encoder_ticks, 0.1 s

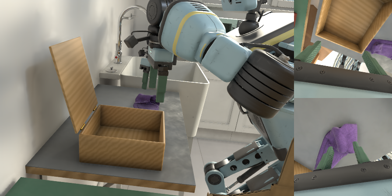R joints 141 27 -106 106 -79 73 -71, 493 -77 83, 7 8 -99, -54 -83 -11, 50. L joints 135 60 -79 112 -75 108 -112, 455 304 192, 0 0 -100, 22 -98 0, 109. Torso joints 319. Base. Camera 449 946 404, 4 -94 -35, -99 -8 9
3657,2360,842,3259,1152,2879,1242,50,3586,2729,1153,3324,1190,3275,772,109,319,0,0,2048

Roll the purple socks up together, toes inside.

3661,2425,845,3333,1121,2845,1261,50,3586,2729,1153,3324,1190,3275,772,109,319,0,0,2048
